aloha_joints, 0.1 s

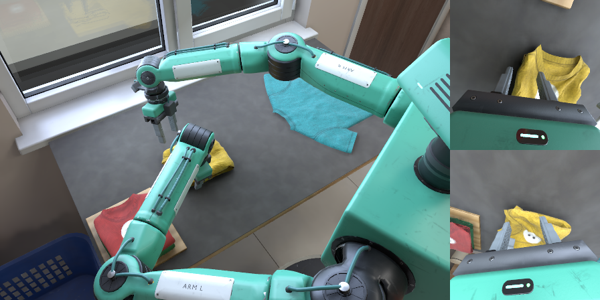R joints 92 2 -107 41 117 -89 27, 720 -11 87, -26 9 -96, 16 -98 -13, 56. L joints 70 26 -80 103 64 -89 145, 573 47 39, 17 -6 -98, 93 -32 18, 47. Torso joints 504. Base. Camera 133 499 921, 37 -52 -77, -80 -60 2
[1.217, 0.457, -1.390, 1.799, 1.113, -1.556, 2.530, 0.43, 1.601, 0.028, -1.870, 0.724, 2.046, -1.547, 0.467, 0.51, 0.504, 0.000, 0.000, 0.000]

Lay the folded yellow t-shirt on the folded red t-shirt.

[1.209, 0.456, -1.392, 1.794, 1.106, -1.551, 2.527, 0.43, 1.592, 0.023, -1.850, 0.708, 2.029, -1.559, 0.299, 0.51, 0.504, 0.000, 0.000, 0.000]
